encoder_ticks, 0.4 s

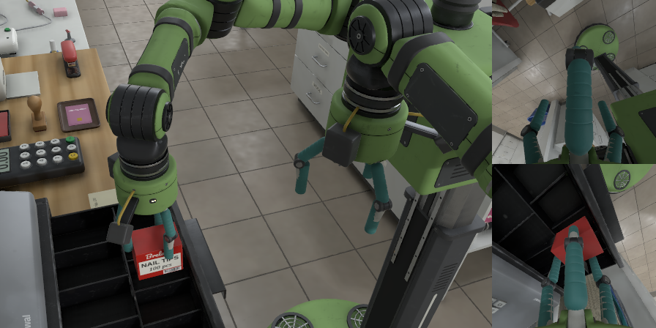R joints 102 0 -106 63 -72 82 -29, 528 42 137, 0 0 -100, -100 1 0, 58. L joints 116 54 -79 133 -57 102 -97, 302 178 280, 0 0 -100, 0 -100 0, 102. Torso joints 786. Camera 609 553 712, -31 -70 -64, -93 36 6
3205,2044,843,2760,1229,2977,1713,58,3363,2667,1150,3556,1402,3211,948,102,786

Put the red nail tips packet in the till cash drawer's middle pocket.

3194,2046,834,2767,1217,2962,1713,52,3363,2667,1150,3556,1402,3211,948,102,786
